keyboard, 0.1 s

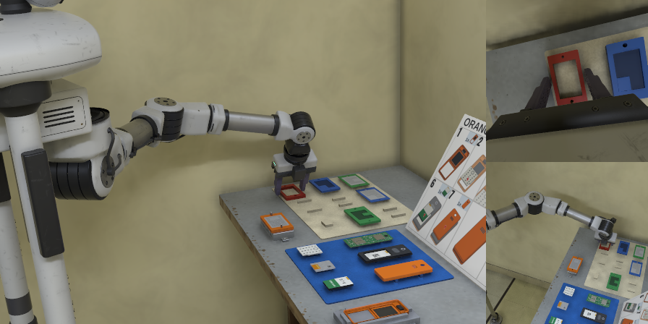R 83 684 1793, -13 89 44, 96 0 29, 63. Base. Camera 703, -2 32 95, 100 7 0

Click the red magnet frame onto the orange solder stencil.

> x20
